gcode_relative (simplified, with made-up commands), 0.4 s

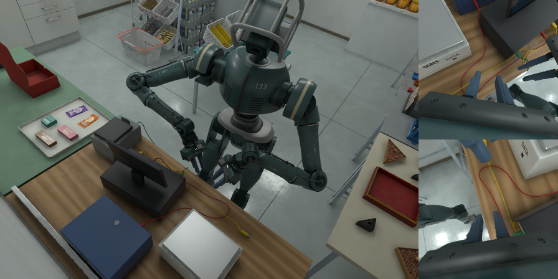R 336 -52 115, 15 51 -85, 97 -26 1, 24. L 392 51 165, 33 -42 -85, -77 -64 1, 32. Base. Camera 977 245 1080, -62 -27 -74, -49 87 10

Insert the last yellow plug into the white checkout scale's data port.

M100 (base) 13.2 34.6 0.0
